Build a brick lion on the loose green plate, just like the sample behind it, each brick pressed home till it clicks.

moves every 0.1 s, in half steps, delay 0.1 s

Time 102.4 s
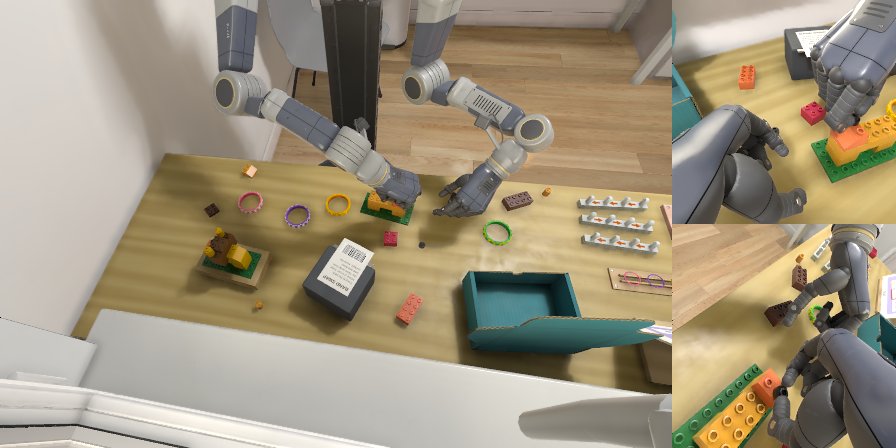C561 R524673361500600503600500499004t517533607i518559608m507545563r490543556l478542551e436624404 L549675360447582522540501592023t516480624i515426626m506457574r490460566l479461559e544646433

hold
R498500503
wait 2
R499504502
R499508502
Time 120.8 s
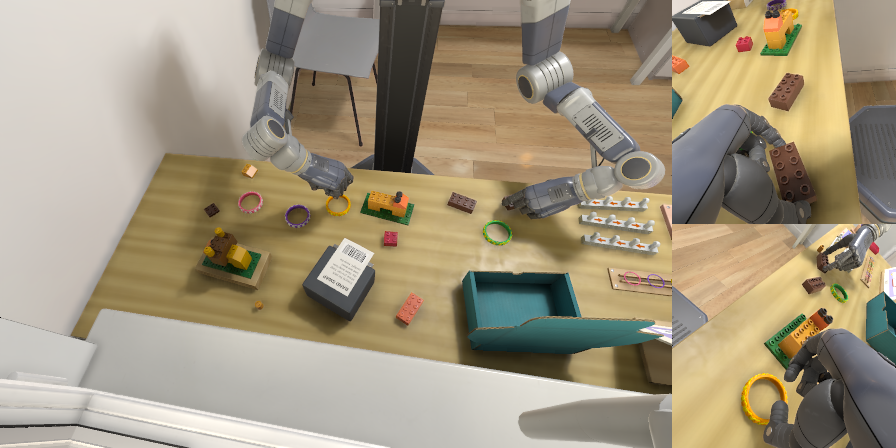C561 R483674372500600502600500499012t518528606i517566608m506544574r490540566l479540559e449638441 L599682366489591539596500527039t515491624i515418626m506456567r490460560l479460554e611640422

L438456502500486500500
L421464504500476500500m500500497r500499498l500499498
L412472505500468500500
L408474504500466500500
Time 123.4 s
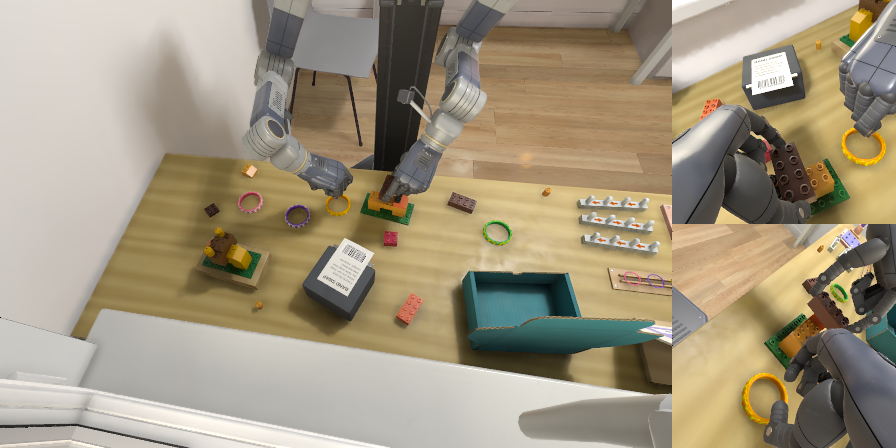C561 R483674372501600502600499499012t518528606i517566608m506544574r490540566l479540559e449638441 L519665366462591515538500593039t515491624i515418626m506455563r490458556l478458551e567641454

hold
hold
L500512500500494500500
L498526499500488500500
L499530502
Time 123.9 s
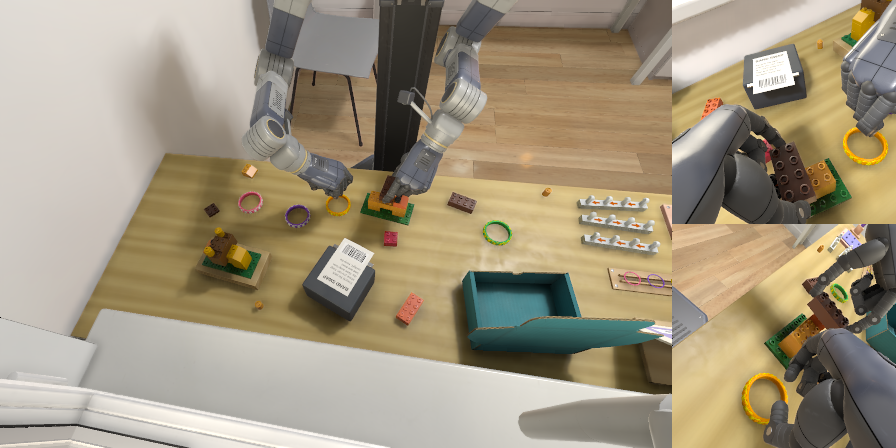C561 R483674372501600502600499499012t518528606i517566608m506544574r490540566l479540559e449638441 L519667365462591514535500594039t515491624i515418626m506455563r490458556l478458551e566640456

L503528502
L504520501
L503510500
L502506501
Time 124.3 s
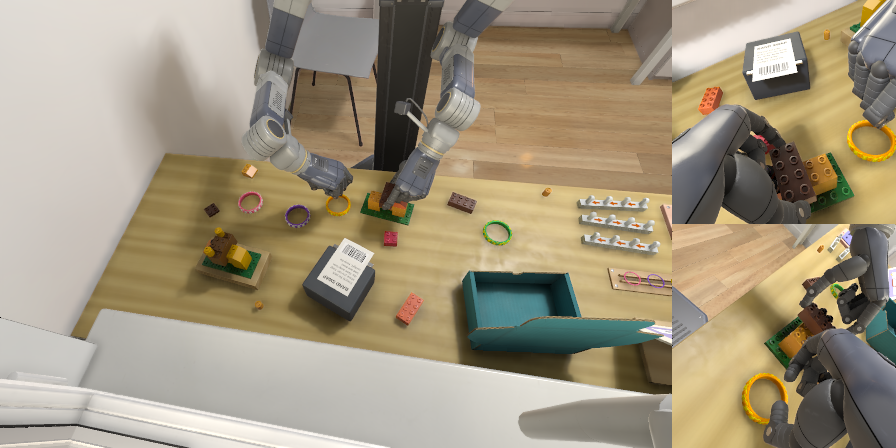C561 R483674372501600502600499499012t518528606i517566608m506544574r490540566l479540559e449638441 L519673365462591513533500594039t515491624i515418626m506455563r490458556l478458551e565640457

hold
L502502501
L502502501
hold
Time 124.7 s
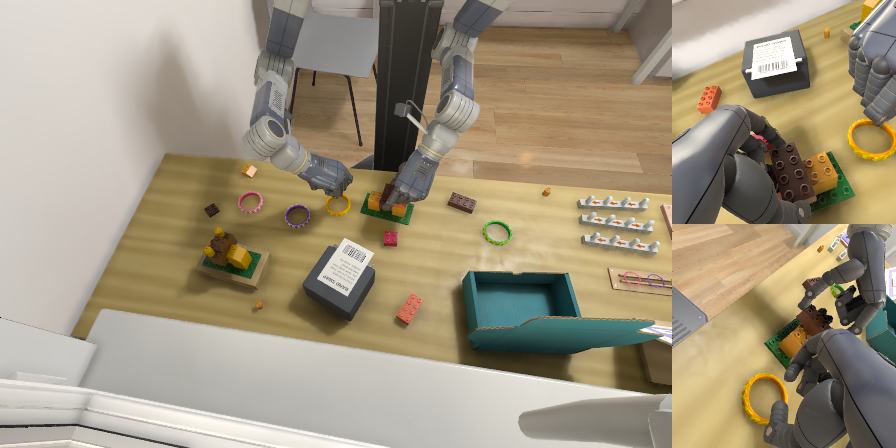C561 R483674372501600502600499499012t518528606i517566608m506544574r490540566l479540559e449638441 L519673365462591513533500594039t515491624i515418626m506455563r490458556l478458551e565640457

hold
L502508501497500500500t502475497i502525496m500500501r499499501l501500501
L503516502494500501500t503459491i504539489
L502520504t504452486i505545484
L502522504t503451485i505546483r500500499
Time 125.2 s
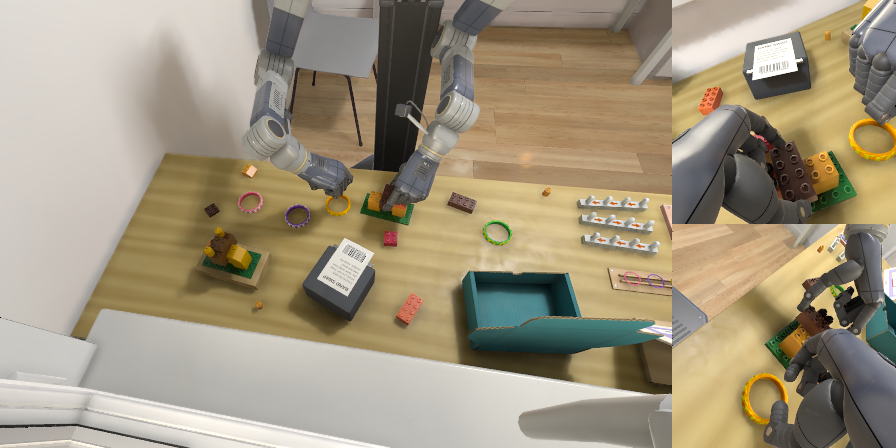C561 R483674372501600502600499499012t518528606i517566608m506544574r490540566l479540559e449638441 L519674365461591511533503594038t516490624i516419625m506455564r490457557l478458552e565639459

L500522503500500500500i505546484m500500499
Ll500500499
L502522501504500498500r500499499
L502522501507500495500
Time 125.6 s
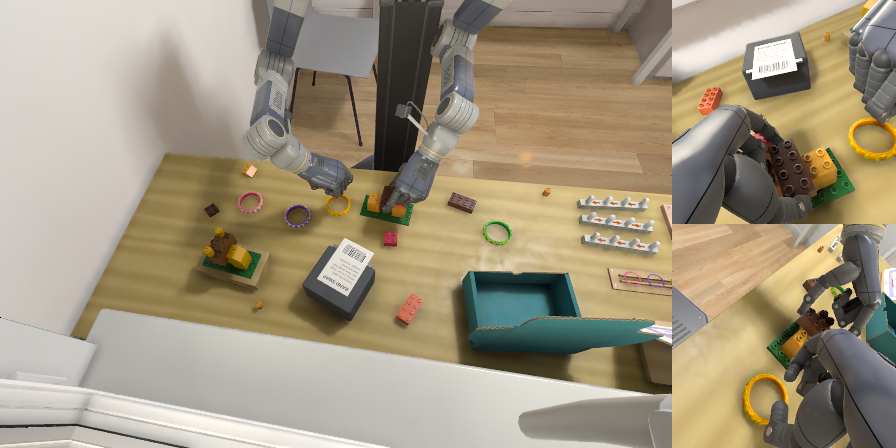C561 R483674372501600502600499499012t518528606i517566608m506544574r490540566l479540559e449638441 L519675365460591511533503594036t518486624i514415624m506455563r490457556l478458551e565639459

L502520501507500495500
L502520501
hold
hold
L502508501
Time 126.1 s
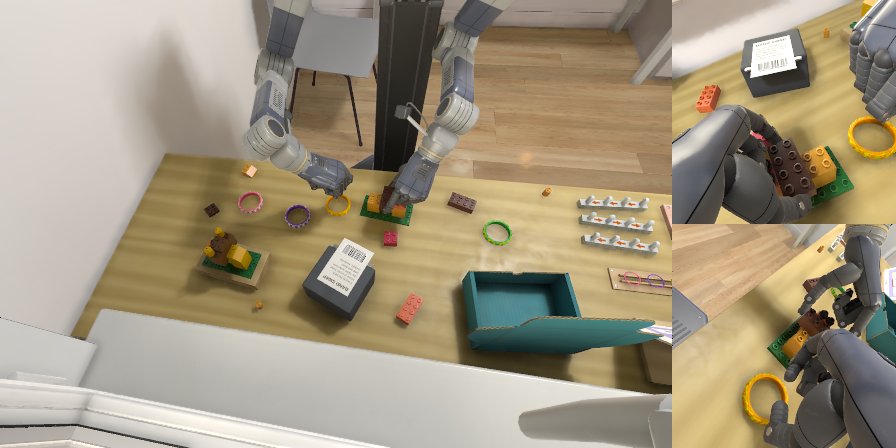C561 R483674372501600502600499499012t518528606i517566608m506544574r490540566l479540559e449638441 L519675365461591512533501594036t518486624i514415624m506455563r490457556l478458551e566640457

L502500501t501466492i505539492e492496501
L502498501501498498500t500488499i501514500e490496503
Lt501500500i500499500
Lt501501500i500497500
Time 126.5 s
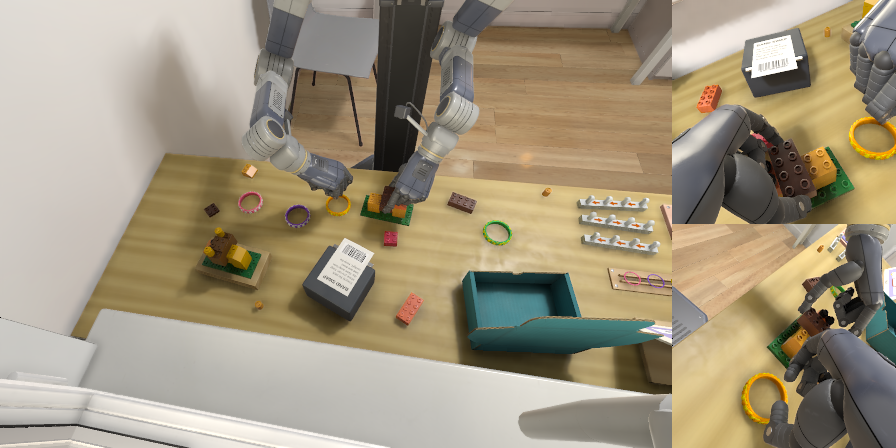C561 R483674372501600502600499499012t518528606i517566608m506544574r490540566l479540559e449639441 L519674365462592513533501594038t517488624i514415625m506455563r490457556l478458551e565639458

Lt501502500i500496500
Lt501503500i500496500
Lt499509499i500493500m500501505r500502504l500502504
Lt498507500i501497501m500502507r500501503l500501503
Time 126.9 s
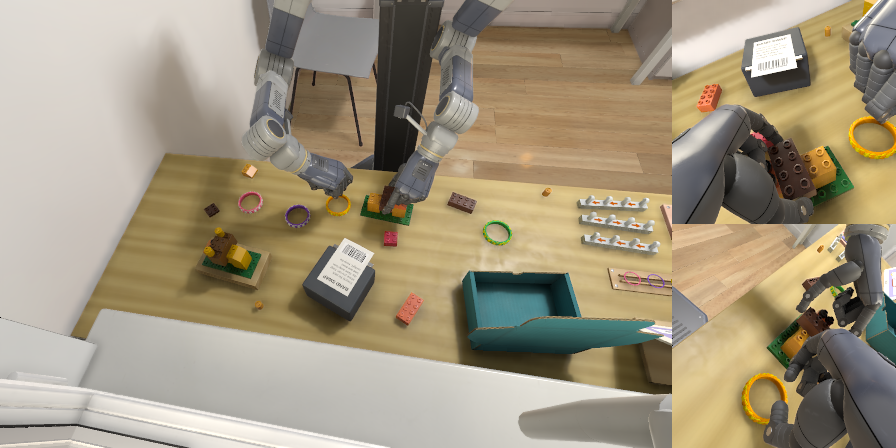C561 R483674372501600502600499499012t518528606i517566608m506544574r490540566l479540559e449638441 L519674365462592513533500594044t519491624i514409625m506455563r490457556l478458551e565639458

Lt497504500i501502501m500501508r500502506l501502506
Lm500500506r500501504l501501503
L503496502m500499504r500500504l500500503
L507480501t499499500i500501500r500500502l500500502
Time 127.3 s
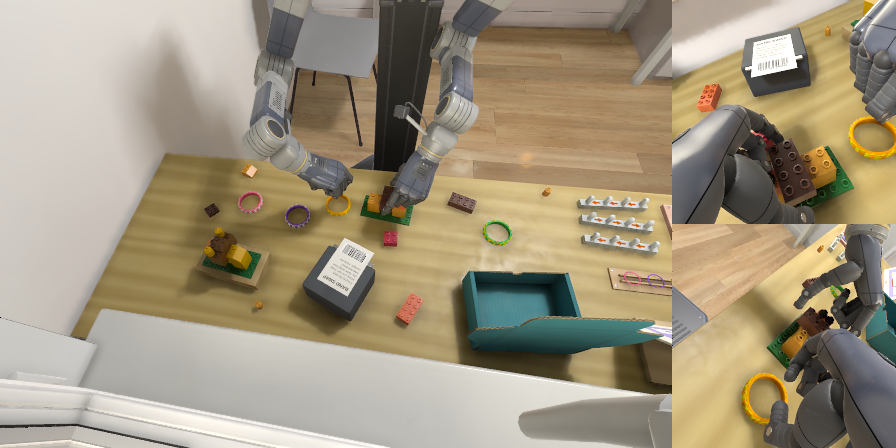C561 R483674372501600502600499499012t518528606i517566608m506544574r490540566l479540559e449638441 L519674365462592513533500594049t515497624i515410626m506457572r490459562l479461556e565639458

L516458500r500500502
L541442494m500500501r500500502l501500501
L563434491r500500502l501500501
L574434490r500501501
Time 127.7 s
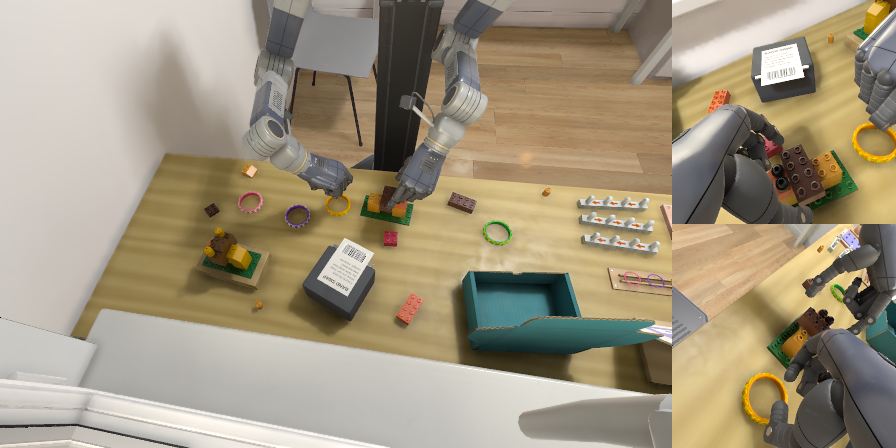C561 R483674372501600502600499499012t518528606i517566608m506544574r490540566l479540559e449638441 L523666364462592513533500595048t515496624i515410626m506456574r490459565l478461558e566640456

L577442489r500501501
L563456491l500500501
L544468496
L523484500
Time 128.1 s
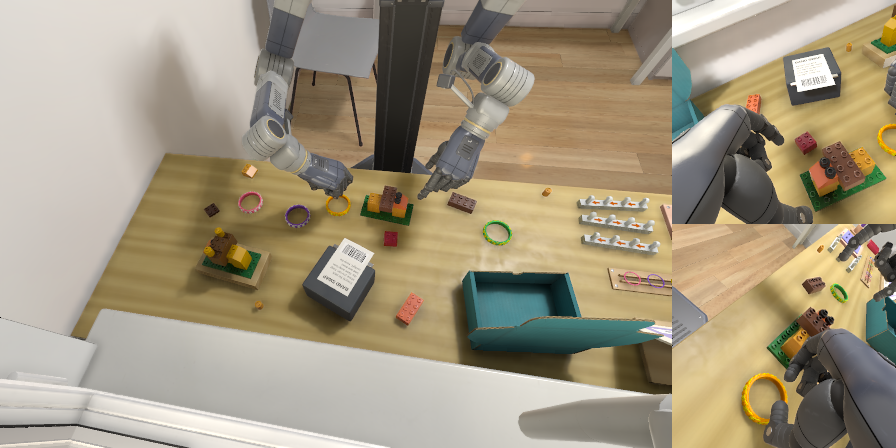C561 R483674372501600502600499499012t518528606i517566608m506544574r490540566l479540559e449638441 L540653362462592513533500595048t515496624i515410626m506456574r490460566l479461559e574644447

L507496501
hold
hold
hold
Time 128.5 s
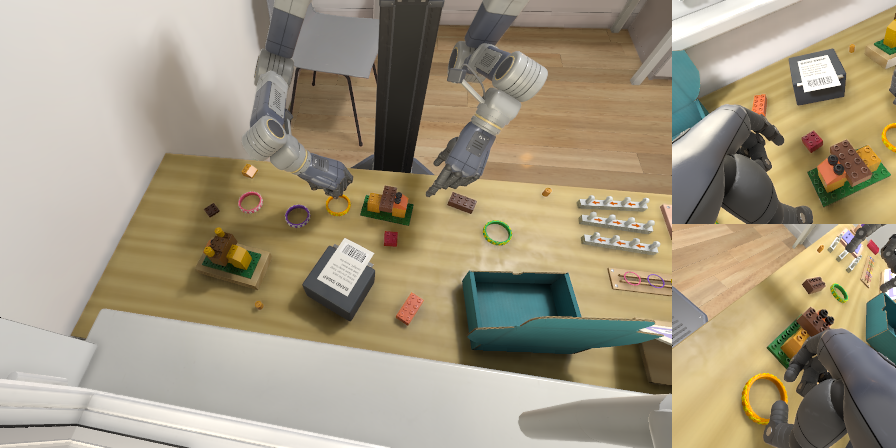C561 R483674372501600502600499499012t518528606i517566608m506544574r490540566l479540559e449638441 L541652362462592513533500595048t515496624i515410626m506456574r490460566l479461560e574644446

hold
Rt500500501i500501502
Rt500494509i498509511
Rt499480517i497524517
Rt499468515i498532512
Rt498469507i500525504
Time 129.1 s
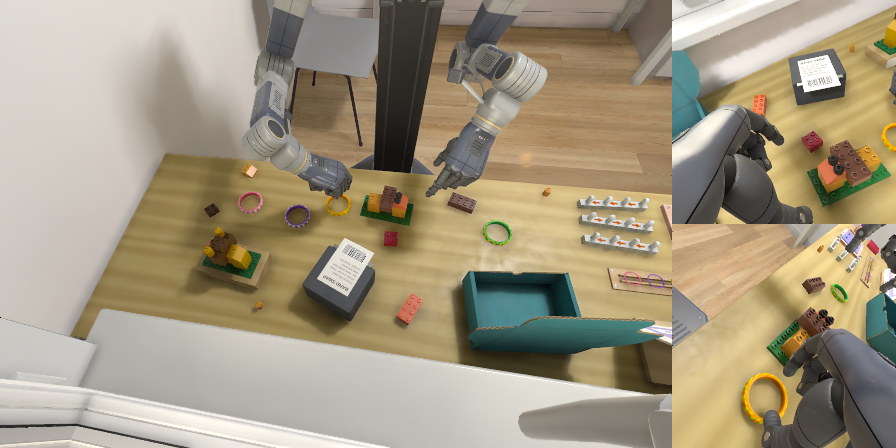C561 R483674372501600502600499499044t517508623i514591625m506544574r490540566l479540559e449638441 L541652362462592513533500594048t515496624i515410626m506456574r490460566l479461560e574644446

Ri501515498
Rt499491499
Rt499497499
Ri500503499
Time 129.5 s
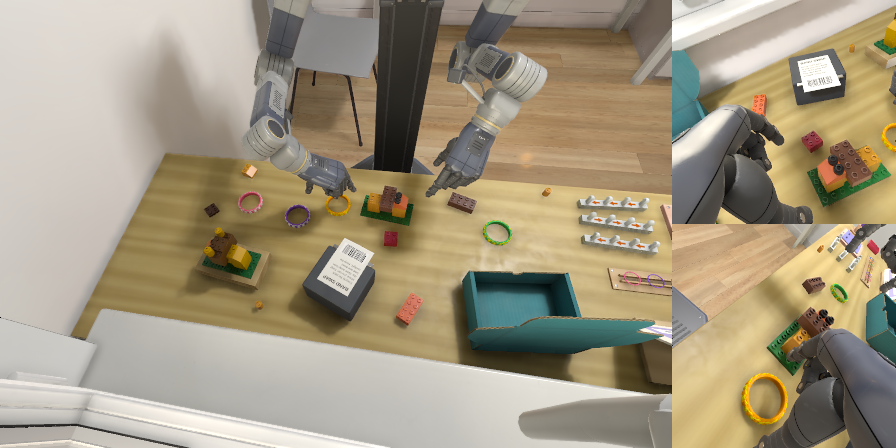C561 R483674372501600502600499499069t515489623i515602625m506544574r490540566l479540559e449638441 L541652362462592513533500594048t515496624i515410626m506456574r490460566l479461560e574644446

hold
hold
R481498511500496500500t500511502i500493501
R463496522500490500500t500517501i500488501
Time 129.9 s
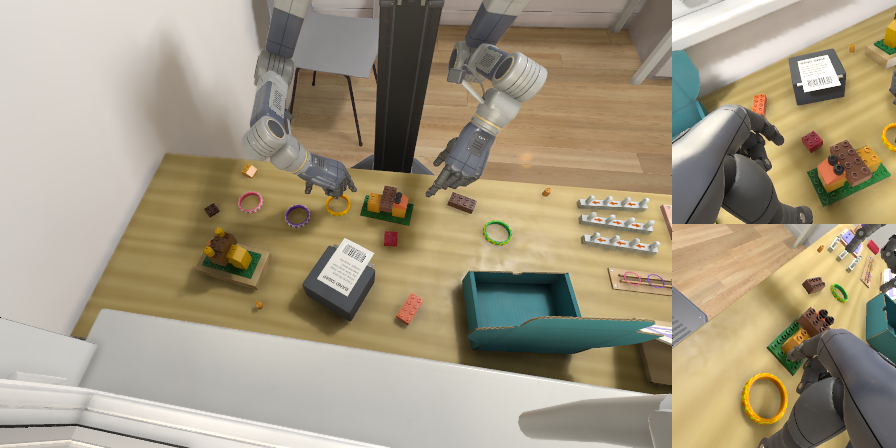C561 R481674373500600502600499500067t515490624i515601625m506544574r490540566l479540559e449638441 L541652362462592513533500595048t515496624i515410626m506456574r490460566l479461560e574644446

R449496526500480500500i500489500
R444496529500470500500t500510500i500494499
R441494530500464500500t500513500i500492499e450472499
R444494529499462502500t500507500i500489500e433458498
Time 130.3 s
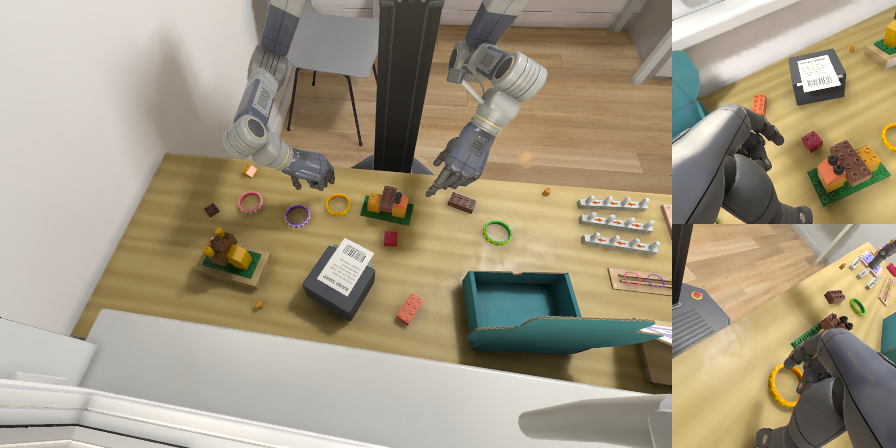C561 R469673378500600502598499521042t515509625i515588626m506544574r490540566l479540559e442635442 L541652362462592513533500595048t515496624i515410626m506456574r490460566l479461560e574644446

R444496529499464502500t500505500i500489500e432452500
R444496529500464500500t500503500i500495500e434448499
R444496529500464500500i500497500e438444497
R444494529500464500500t500503500i500499500e441440497
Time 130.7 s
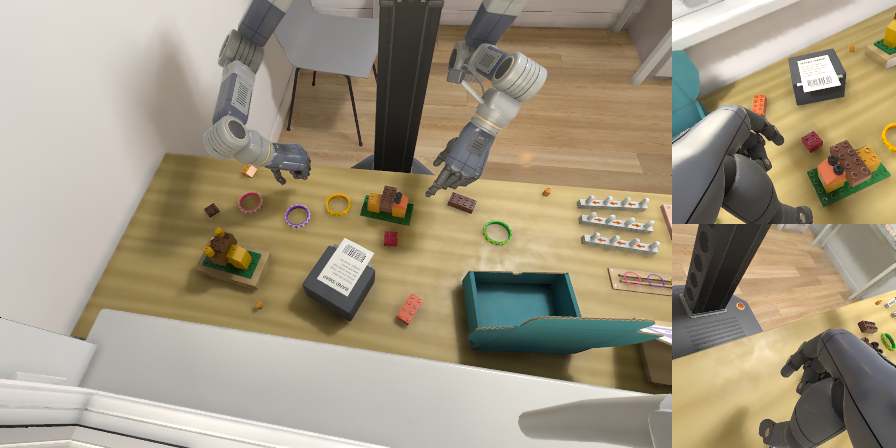C561 R457672385500600501588500547031t515515624i515578626m506544574r490540566l479540559e428624443 L541652362462592513533500594048t515496624i515410626m506456574r490460566l479461560e574644446

R444494529500464500500i500495500e447438496
R445494528500466500500i500499500e450434496
R445496528500466500500i500501500e455434495
R444496529500464500500e461434495
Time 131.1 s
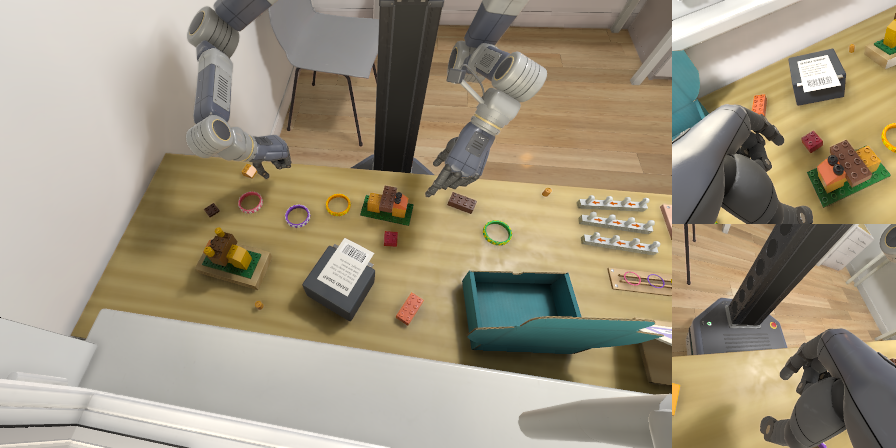C561 R444671391500600500572500569028t515516624i515576626m506544574r490540566l479540559e417610442 L541652362462592513533500595048t515496624i515410626m506456574r490460566l479461560e574644446

R444494529500464500500e465432493
R444494529500464500500e471434492 Le496500499
R444494529500464500500e480450500
R444494529500466500500e488466506
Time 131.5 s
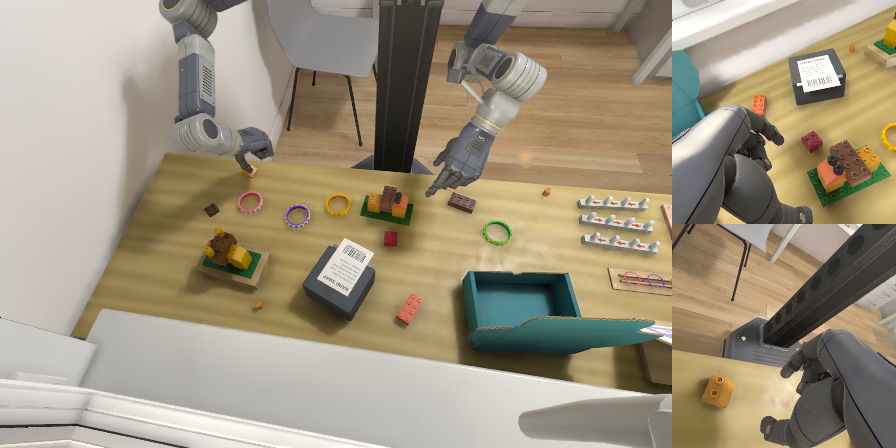C561 R431670397500600500551500586029t515516624i515577626m506544574r490540566l479540559e410596442 L541652362462592513533500595048t515496624i515410626m506456574r490460566l479461560e574644446

R452496526500476500500e489468507
R463496522500488500500e489466504
R480496512e493476499
hold
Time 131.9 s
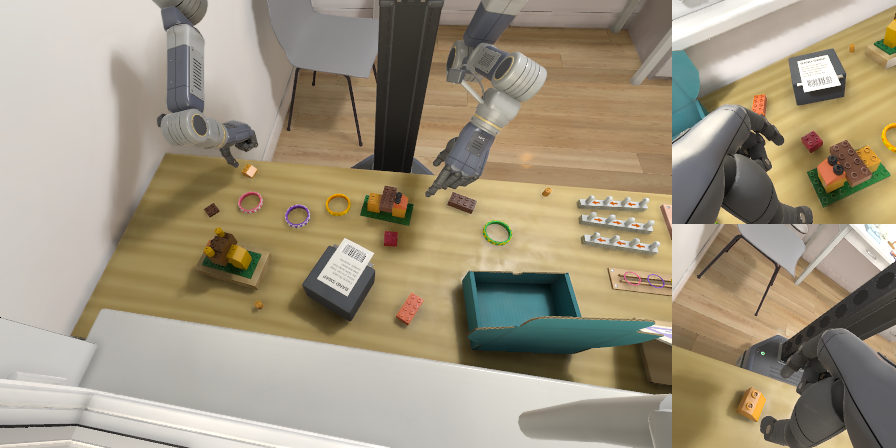C561 R422670401500600500540500592029t515516624i515577626m506544574r490540566l479540559e408590443 L541652362462592513533500595048t515496624i515410626m506456574r490460566l479461560e573644446

R502500501
hold
R503502502
R504520501
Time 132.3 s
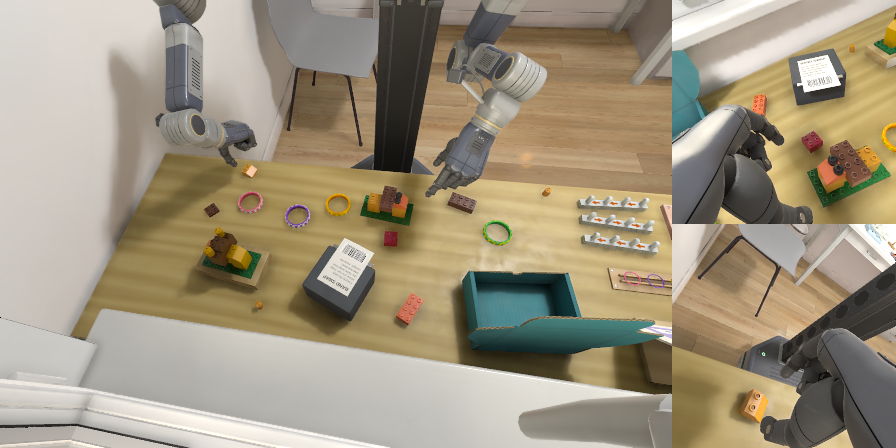C561 R422670401500600500540500592029t515516624i515577626m506544574r490540566l479540559e408590443 L541652362462592513533500595048t515496624i515410626m506456574r490460566l479461560e573644446

R506540502
R506552502
R504554501
R503544502
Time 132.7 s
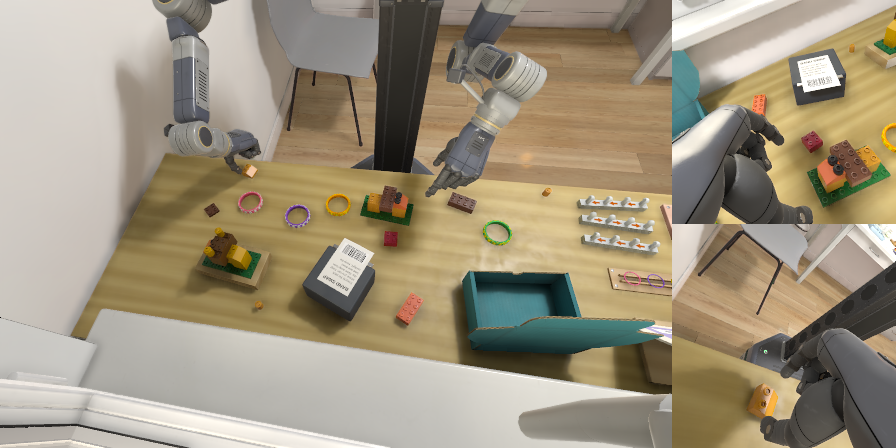C561 R423679401500600500540500591029t515516624i515577626m506544574r490540566l479540559e410594442 L541652362462592513533500595048t515496624i515410626m506456574r490460566l479461560e573644446

R503530502
R502514501
hold
hold
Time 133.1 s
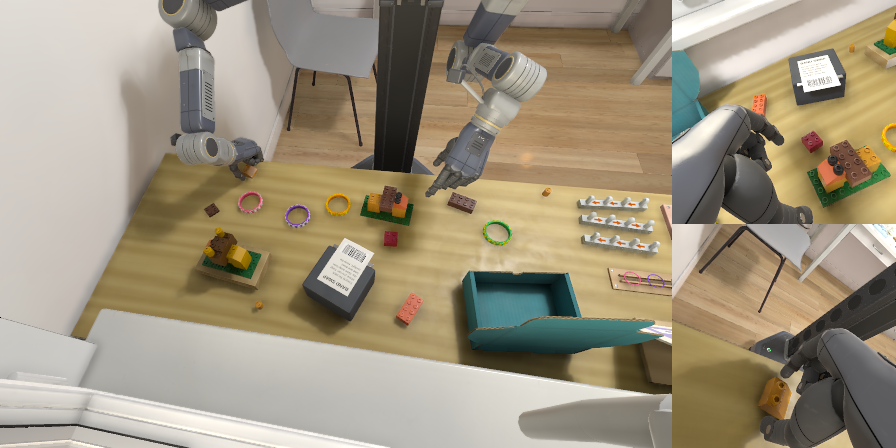C561 R423685401500600500540500592029t515516624i515577626m506544574r490540566l479540559e411598441 L541652362462592513533500595048t515496624i515410626m506456574r490460566l479461560e573644446

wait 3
R504498501
hold
R504498501
hold
hold
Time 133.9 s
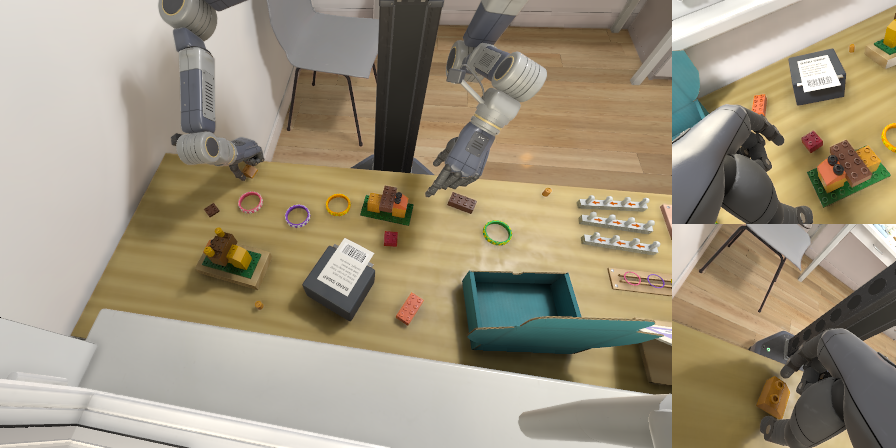C561 R423685401500600500540500592029t515516624i515577626m506544574r490540566l479540559e411598441 L541652362462592513533500595048t515496624i515410626m506456574r490460566l479461560e573644446

Rt500504500i500496500
Rt500505500i500495500
Rt500505500i500495500
Rt500504500i500495500
Rt500504500i500495500
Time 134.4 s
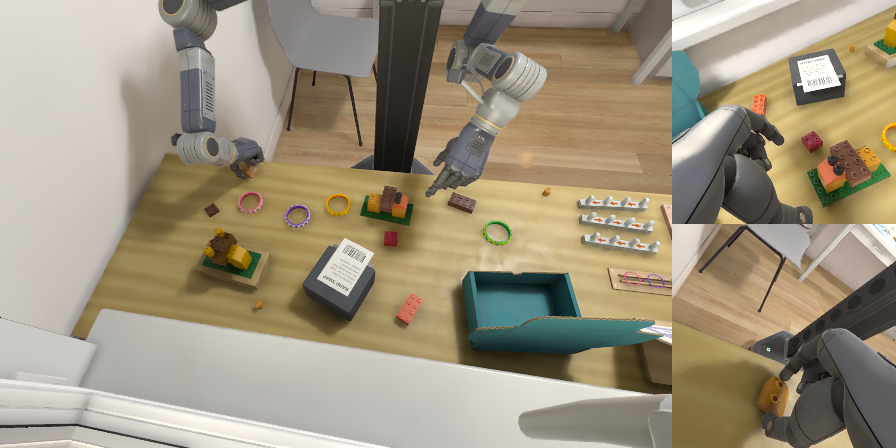C561 R423685401500600500540500592021t515521625i515572626m506544574r490540566l479540559e411598441 L541652362462592513533500595048t515496624i515410626m506456574r490460566l479461560e573644446

Rt500504500i500494500
Rt500505500i500494500
Rt500502499i500497499
Rt500507498i501493498m500500499r500500499l500500499
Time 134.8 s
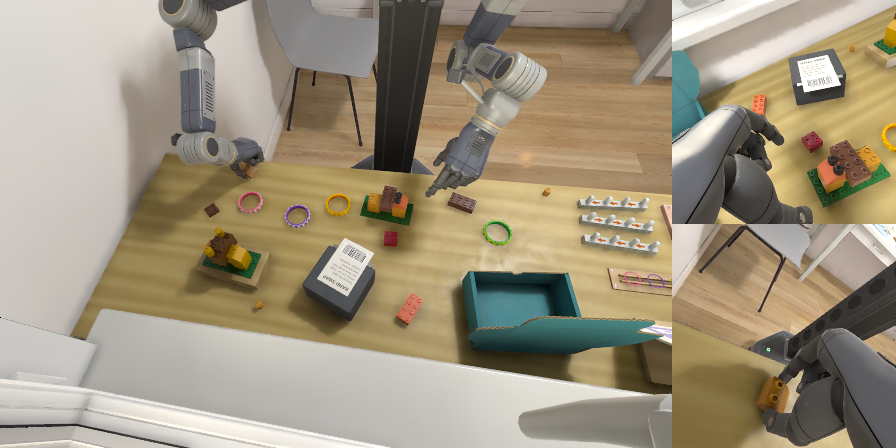C561 R423685401500600500540500592017t515524625i515568626m506544574r490540566l479540559e411598441 L541652362462592513533500595048t515496624i515410626m506456574r490460566l479461560e573644446

Rt501512497i502489497m500500497r500500497l500500497
Rt501514497i502488497
Ri501487496m500500497r500500497l501500497
R502496501m500500497r500500497e497492498
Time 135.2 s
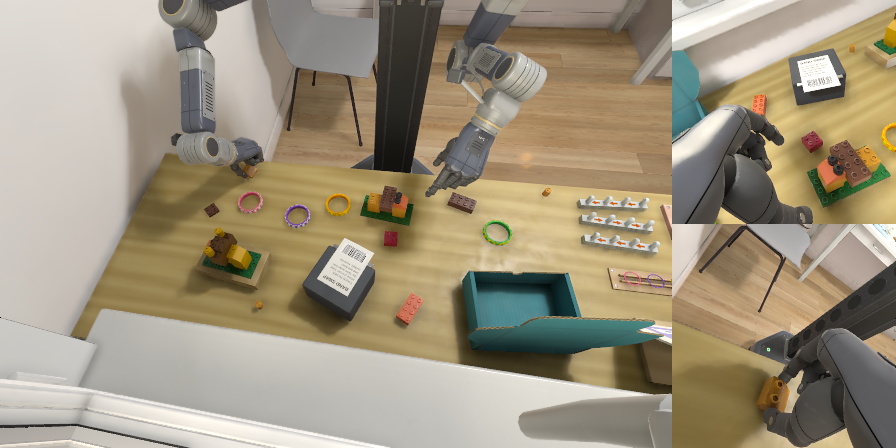C561 R423685401500600500540500592015t515525624i516567625m507544571r490540563l479540557e411598441 L541652362462592513533500595048t515496624i515410626m506456574r490460566l479461560e573644446

R506482499m500500497l501501498
R514466496499502502500i502488497m500500497r500500497l500500498
R531460489499512502500
R548464484500522500500m500500497r500501497l500500498
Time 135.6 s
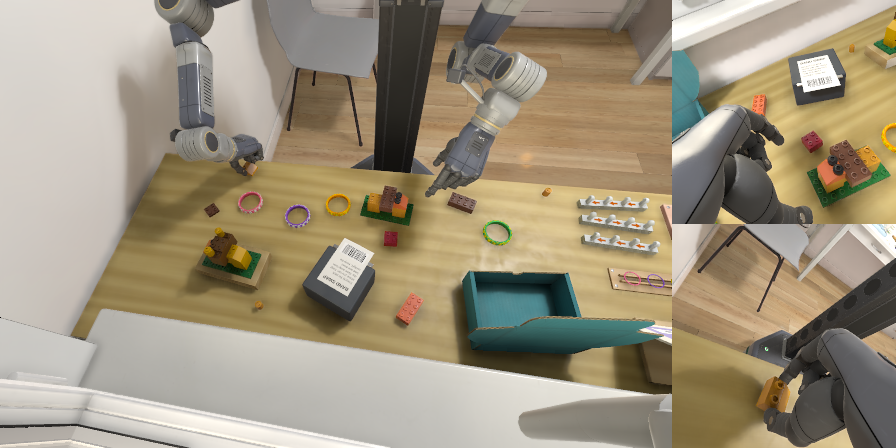C561 R425680400499600500542501591015t515525624i515567625m507544568r490540560l479540554e410596441 L541652362462592513533500594048t515496624i515410626m506456574r490460566l479461560e574644446

R548474484500530500500
R541484487500536500500m500500497r500501498l500501498e502506507
R536490487500538500500
R533492488498538499500
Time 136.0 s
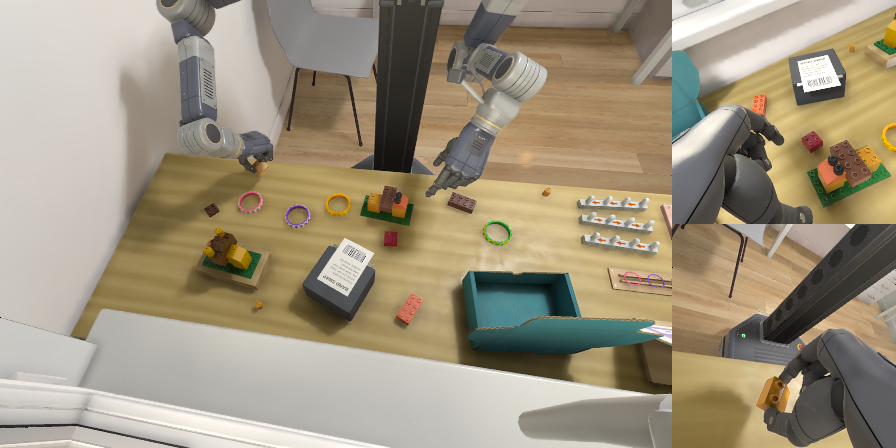C561 R436675396499600500565500576015t515525624i515567625m507544564r490541557l478541551e411597442 L541652362462592513533500595048t515496624i515410626m506456574r490460566l479461560e573644446

R534492489498536499500m500501499r499501499l500501499
R534492489500536500500
R534492489500536500500
R534492489500536500500e502510520
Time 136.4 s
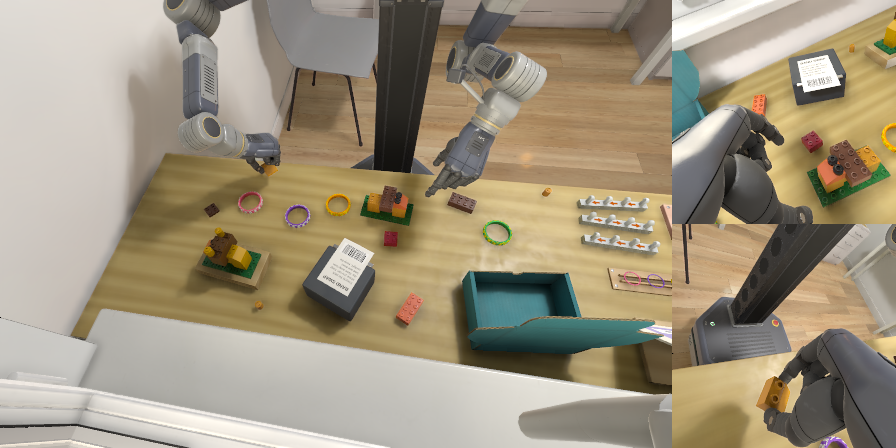C561 R443674393500600500584500555016t515525624i515567625m507545563r490542556l478542551e412601447 L541652362462592513533500595048t515496624i515410626m506456574r490460566l479461560e573644446

R533492490500536500500e502508520
R534492489498536499500e505512522
R534492489498538499500e507514523
R534494489500538500500
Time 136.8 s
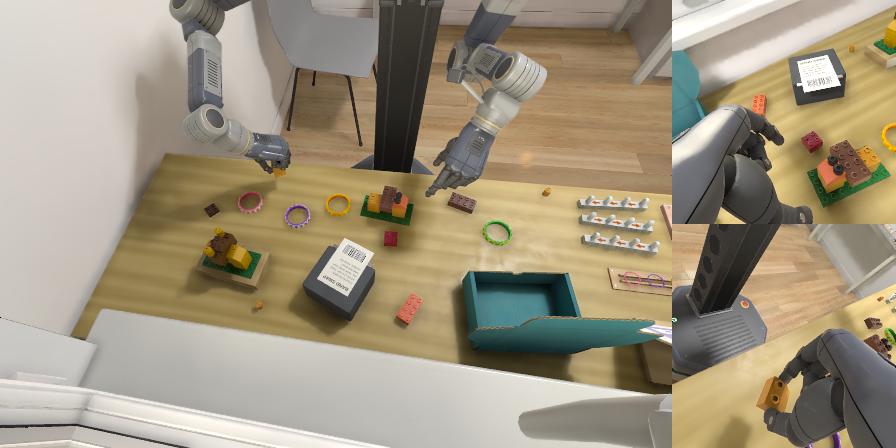C561 R450672391500600500596500529016t515525624i515567625m507545563r490542556l478542551e413603451 L541652362462592513533500594048t515496624i515410626m506456574r490460566l479461560e574644446

R534494489500536500500
R534492489500536500500
R534492489499536502500
R534492489499536502500
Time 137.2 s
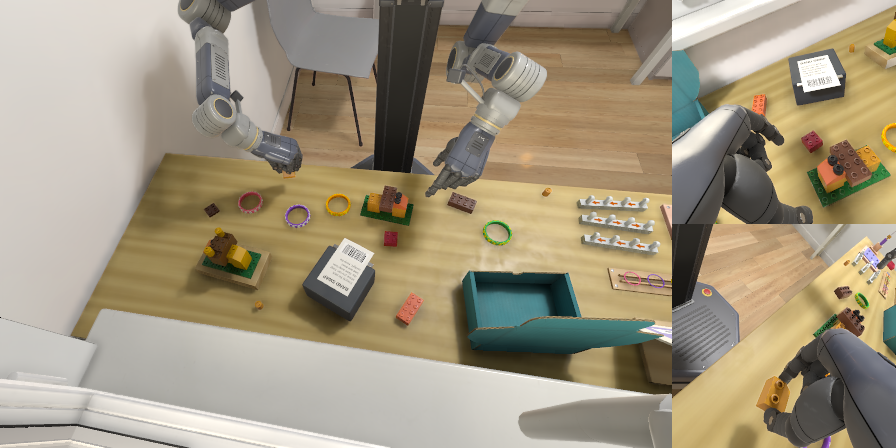C561 R457671388499600500600501502016t515525624i515567625m507545563r490542556l478542551e415607457 L541652362462592513533500594048t515496624i515410626m506456574r490460566l479461560e574644446

R534492489498536499500e508508522
R533492490498536499500
R533494490500538500500
R534492489500538500500
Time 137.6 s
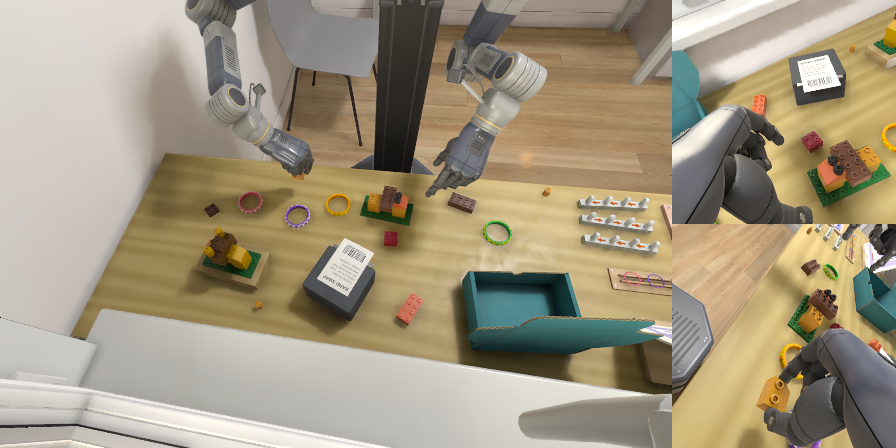C561 R464670385500600500596500474016t515525624i515567625m507545563r490542556l478542551e417609461 L541652362462592513533500595048t515496624i515410626m506456574r490460566l479461560e573644446

R534492489500536500500
R534492489500536500500
R534492489499536502500
R534492489499536502500
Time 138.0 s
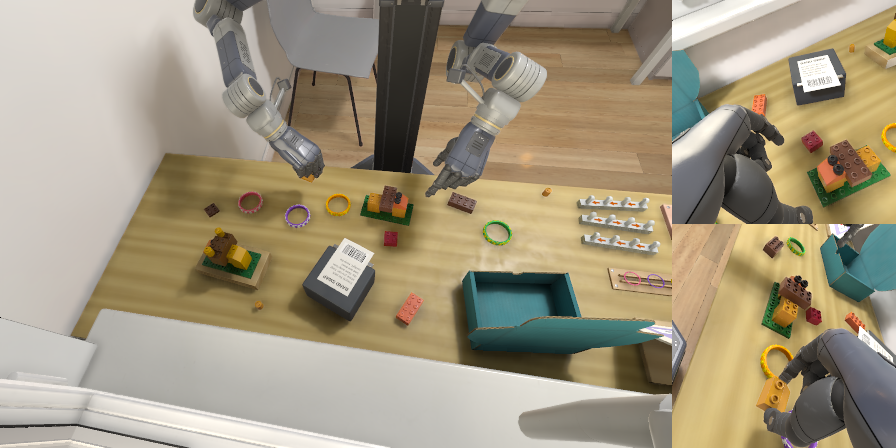C561 R471668382500600500586501448016t515525624i515567625m507545563r490542556l478542551e419612464 L541652362462592513533500595048t515496624i515410626m506456574r490460566l479461560e573644446

R534494489500538500500
R534494489500538500500
R534492489500536500500
R534492489500536500500
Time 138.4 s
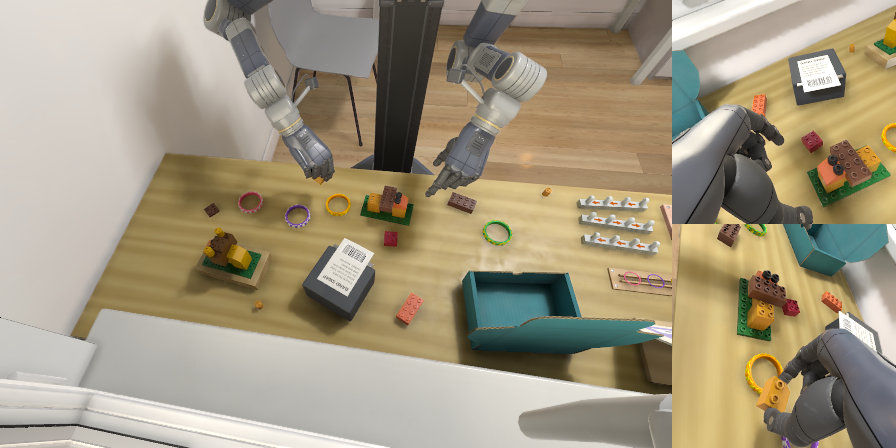C561 R478667379500600500568500426016t515525624i515567625m507545563r490542556l478542551e424618465 L541652362462592513533500594048t515496624i515410626m506456574r490460566l479461560e573644446

R533494490500538500500
R533492488499538502500
R534492489499536502500e543544491
R534492489500536500500e532532482
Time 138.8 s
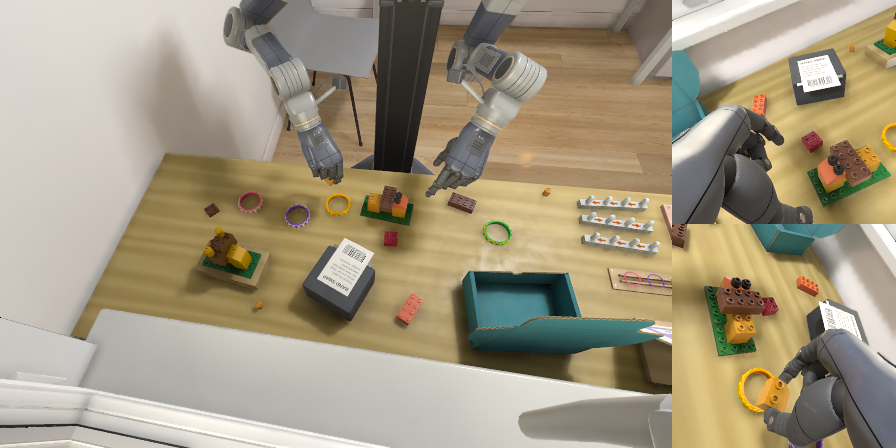C561 R486665377500600500545500410016t515525624i515567625m507545563r490542556l478542551e433627465 L541652362462592513533500594048t515496624i515410626m506456574r490460566l479461560e574644446

R533492488500538500500e537534478 L502498501
R533494488499538502500e553542481
R534494489499536502500e563544481
R534492489500536500500e569542480
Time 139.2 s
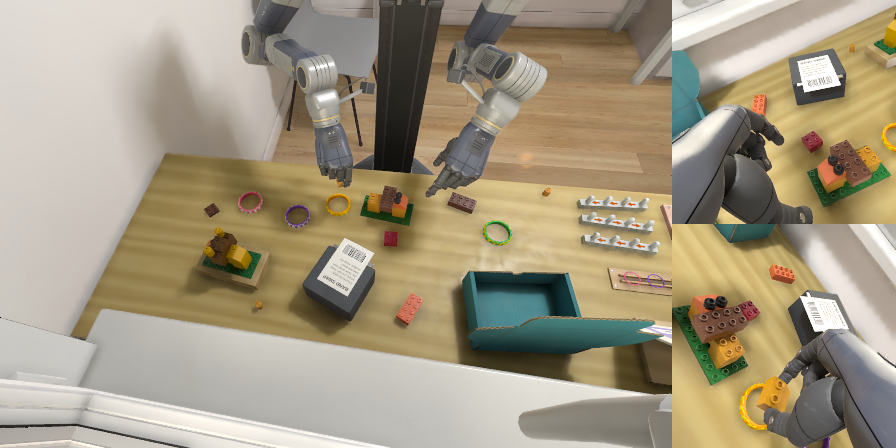C561 R493664374500600500518500402016t515525624i515567625m507545563r490542556l478542551e444636460 L541652362462592513533500594048t515496624i515410626m506456574r490460566l479461560e574644446

R531492489500536500500e574538480
R531494489499536502500
R536494487499536502500
R538496487500536500500
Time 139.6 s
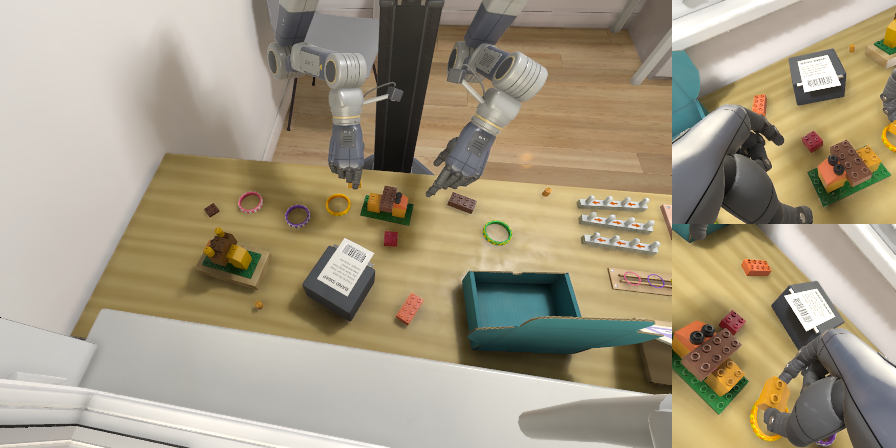C561 R500663371500600500490500401016t515525624i515567625m507545563r490542556l478542551e461643456 L541652362462592513533500594048t515496624i515410626m506456574r490460566l479461560e574644446

R546500483500534500500
R553506481499526502500
R542516485499514502500
R523524493
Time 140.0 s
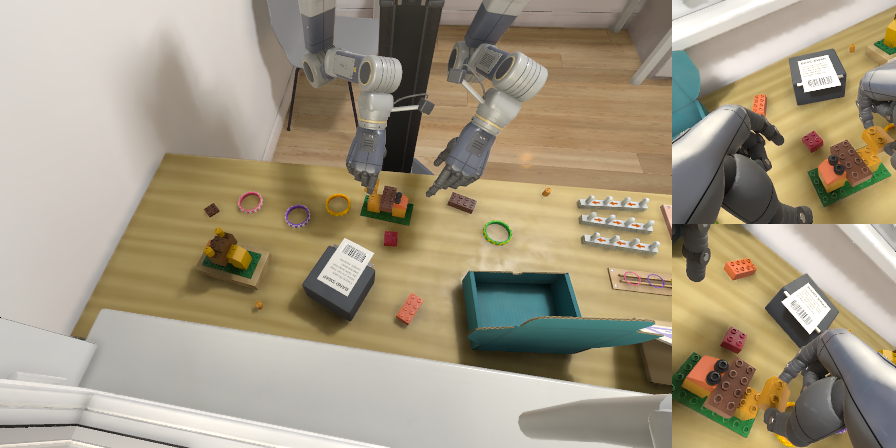C561 R510664367500600500471500404016t515525624i515567625m507545563r490542556l478542551e482646455 L542652362462592513533500594048t515496624i515410626m506456574r490460566l479461560e574644446

R506518499
R499506502500500500500
hold
hold
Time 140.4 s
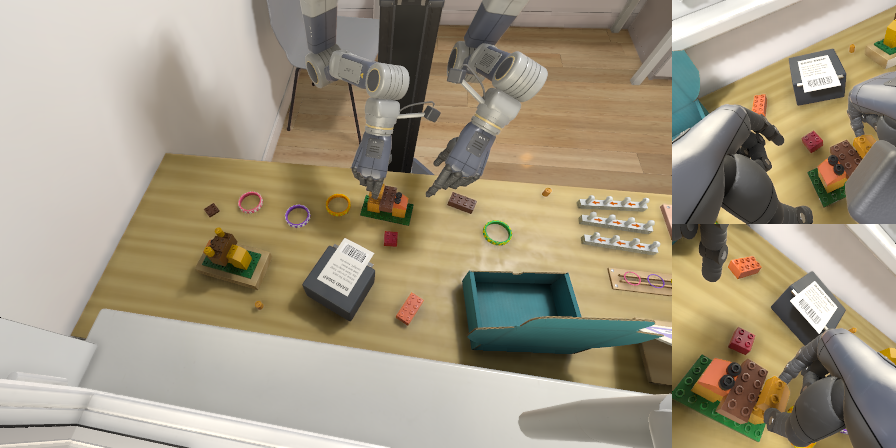C561 R511667367500600500470500404016t515525624i515567625m507545563r490542556l478542551e482646455 L541652362462592513533500594048t515496624i515410626m506456574r490460566l479461560e574644446

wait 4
R499500502
hold
hold
R495508503498500499500
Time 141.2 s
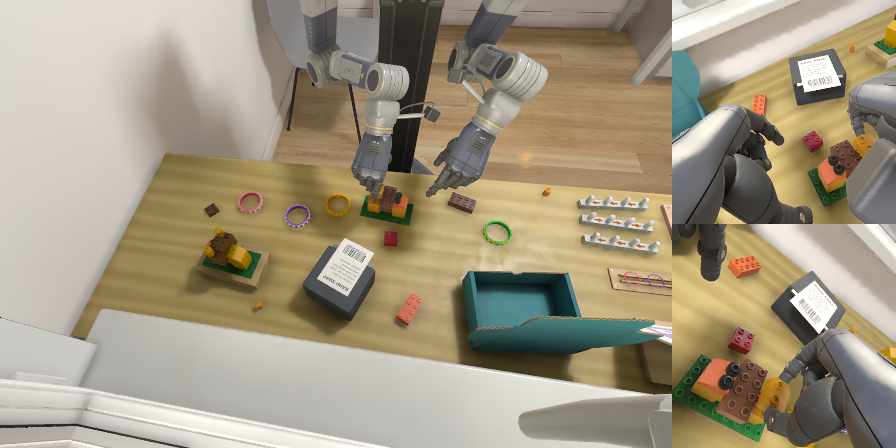C561 R511667367500600500470500404016t515525624i515567625m507545563r490542556l478542551e482646455 L541652362462592513533500594048t515496624i515410626m506456574r490460566l479461560e574644446

R492518504
R498522503
R502522501
R502516501
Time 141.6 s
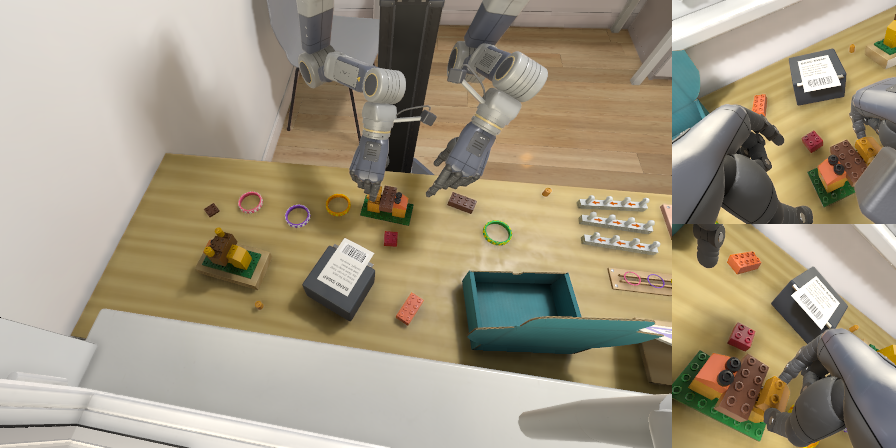C561 R510671367500600499471500404016t515525624i515567625m507545563r490542556l478542551e476646454 L541652362462592513533500594048t515496624i515410626m506456574r490460566l479461560e574644446

R502508501
R502504501
R502504501
hold
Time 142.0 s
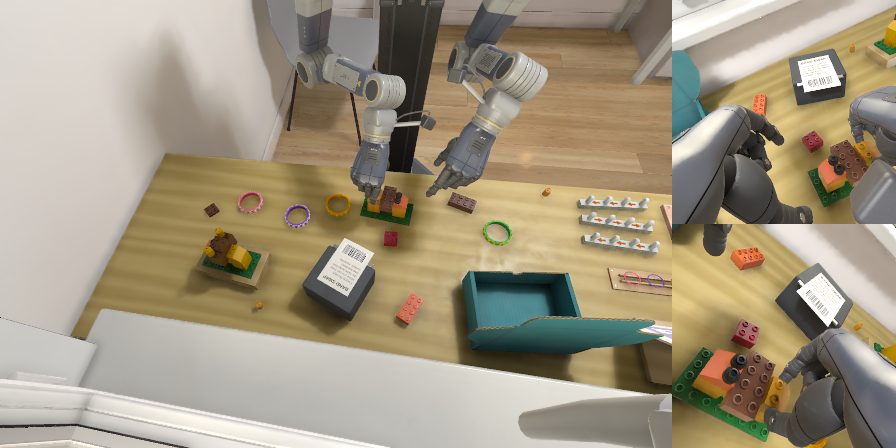C561 R510673367500600499471499404016t515525624i515567625m507545563r490542556l478542551e475646454 L541652362462592513533500594048t515496624i515410626m506456574r490460566l479461560e574644446

R500502503
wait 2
R500498503
R500496503
R502496501
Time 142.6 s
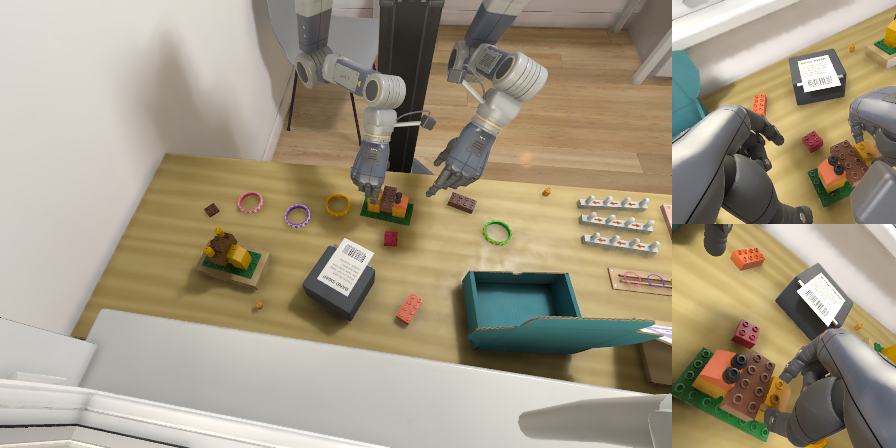C561 R510673367500600500470500404016t515525624i515567625m507545563r490542556l478542551e475646454 L541652362462592513533500594048t515496624i515410626m506456574r490460566l479461560e574644446

hold
R500502503
R500506503501498498500
hold
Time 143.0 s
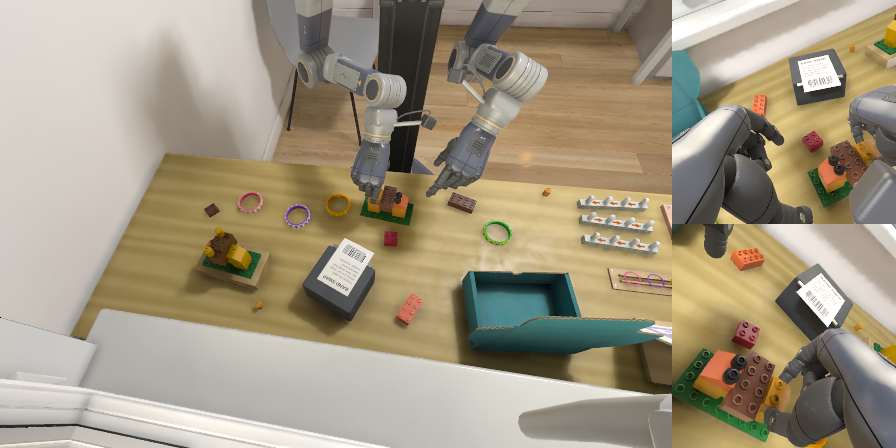C561 R511673367501600500471500404016t515525624i515567625m507545563r490542556l478542551e475646454 L541652362462592513533500595048t515496624i515410626m506456574r490460566l479461560e574644446

R499500502500500500500
hold
hold
R500508503496500502500t502517495i502483495r500501500l500500501
R500516503493500502500t504531489i505471488m500500501r500501501l501500501
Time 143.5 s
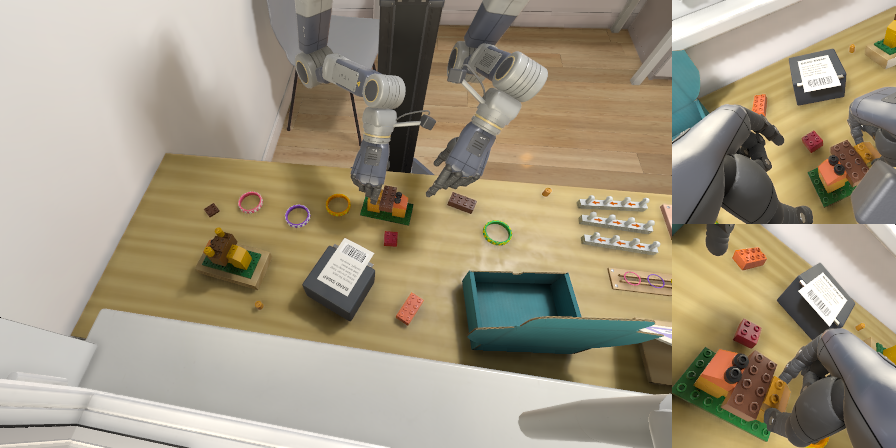C561 R511673367501600499471500404016t515525624i515567625m507545563r490542556l478542551e473646454 L541652362462592513533500595048t515496624i515410626m506456574r490460566l479461560e574644446

R500518503493500502500t505543480i508459479
R499520502494500501500i509459478
R499520502t506543479m500500499r500500499
Rt506542480l500500499
